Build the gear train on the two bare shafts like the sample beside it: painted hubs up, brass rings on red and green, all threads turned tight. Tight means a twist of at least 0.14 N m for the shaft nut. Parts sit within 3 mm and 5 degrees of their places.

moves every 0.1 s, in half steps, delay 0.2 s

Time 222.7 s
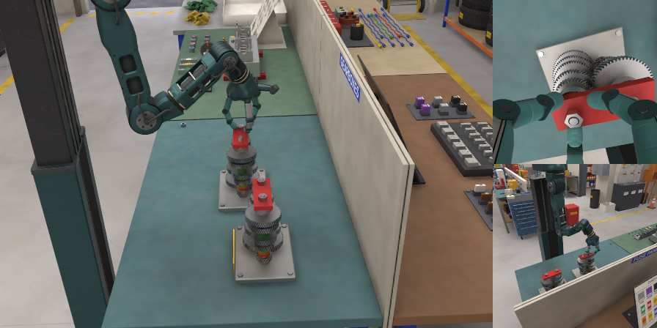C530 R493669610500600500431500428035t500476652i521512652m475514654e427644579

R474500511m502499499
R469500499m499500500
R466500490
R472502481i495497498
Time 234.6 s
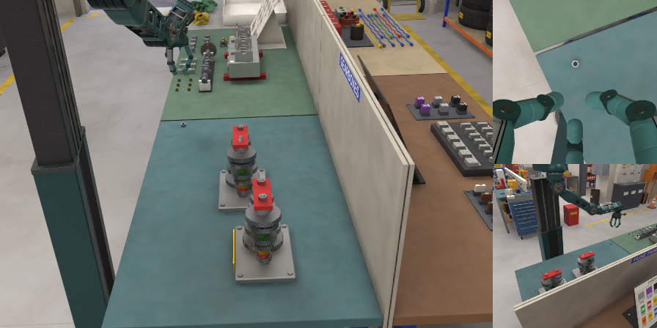C530 R431667724499600500566501425029t500477652i520511653m481511653e431608646

R500546500e500542500
R500552500e500540500
R500548500e500540500
R500540500e500540500
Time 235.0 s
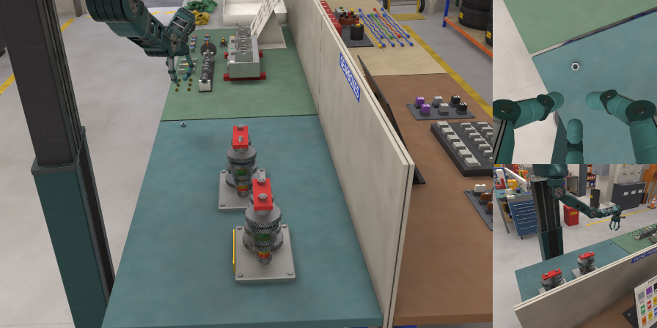C530 R431677724499600500566501425029t500477652i520511653m481511653e431617646

R500538500e500540500
R500538500e500540500
R500538500e500542500
R500542500e500544500
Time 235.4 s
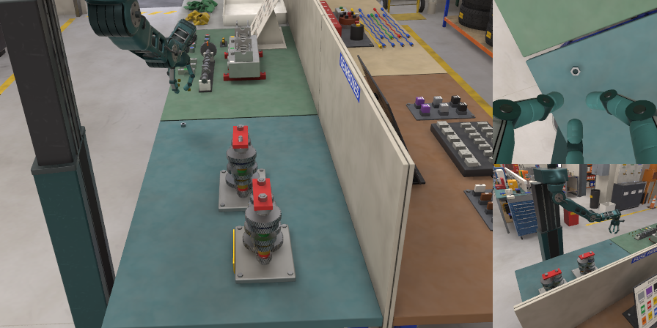C530 R431686724499600500566501425029t500477652i520511653m481511653e431626646

R500544500e500544500
R501542498e500544500
R501542498e500542500
R500540500e500540500
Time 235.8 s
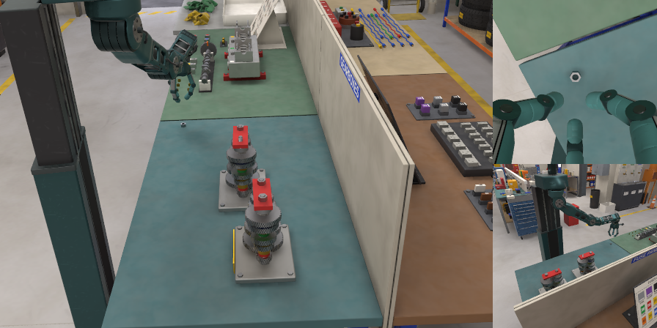C530 R431695724499600500566501425029t500477652i520511653m481511653e431636646

R500540500e500540500
R500538500e500540500
R500538500e500540500
R500534500e500542500
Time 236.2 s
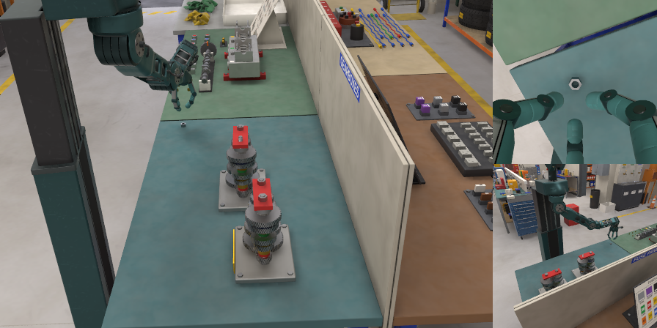C530 R431704724499600500566501425029t500477652i520511653m481511653e431645646

R500524500e500536500
Re500520500
hold
hold
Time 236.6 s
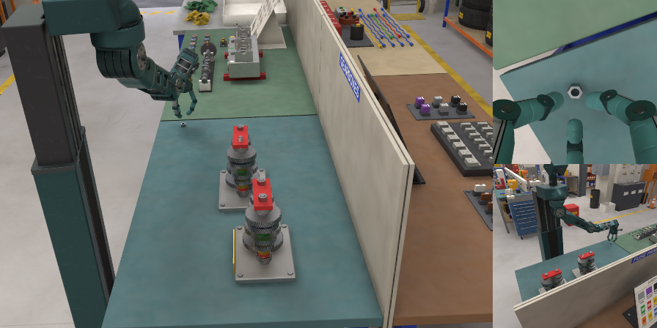C530 R431709724500600500566501425029t500477652i520511653m481511653e431652646

R501502498
hold
hold
R500514500
R499532498
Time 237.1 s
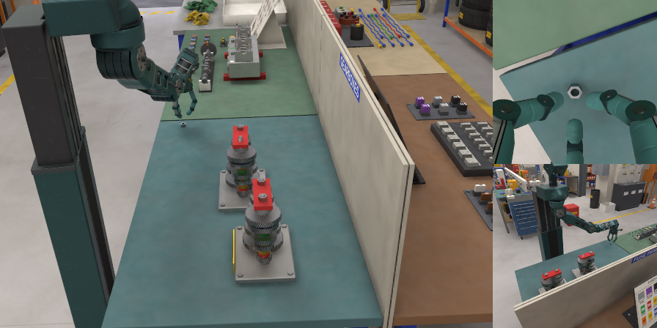C530 R431709724499600500566501425029t500477652i520511653m481511653e431652646

R501544498501500498500
R500548500
R500538500
R500524500
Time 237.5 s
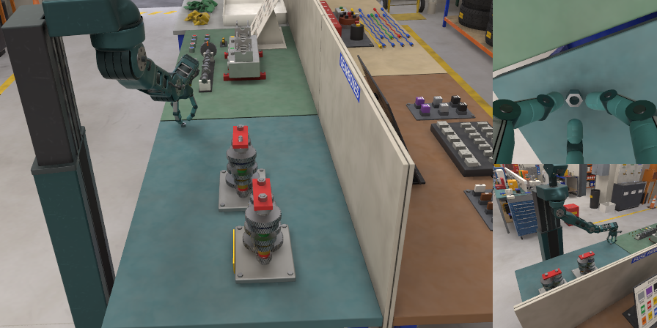C530 R431718724500600500566500425029t500477652i520511653m481511653e430651646

R500512500
R500504500500500500500
hold
Rt500501500i499499500m501499500
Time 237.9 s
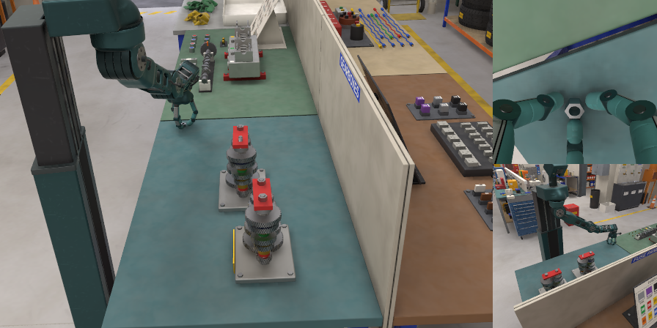C530 R431721724500600500566500425029t500477652i519511653m481511653e431650647

Rt500505500i495497500m505497500
hold
Rt500505500i495497500
Rt500505500i495497500m505497500
Rt500505500i495497500
